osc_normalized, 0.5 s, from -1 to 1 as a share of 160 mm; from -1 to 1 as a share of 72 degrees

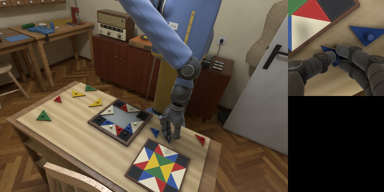R 736 150 47, 0 0 -100, -69 -72 0, 1, tips 0 -12 176, 15 9 177, -15 15 178. Base. Camera 1279 177 663, -76 -25 -60, -38 92 9

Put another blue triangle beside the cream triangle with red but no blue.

[-0.091, -0.254, 0.228, 0.003, -0.002, -0.216, 1.00, 0.000, -0.006, 0.001, 0.000, 0.000, 0.000, 0.000, 0.000, 0.000, 0.000, 0.000, 0.000]
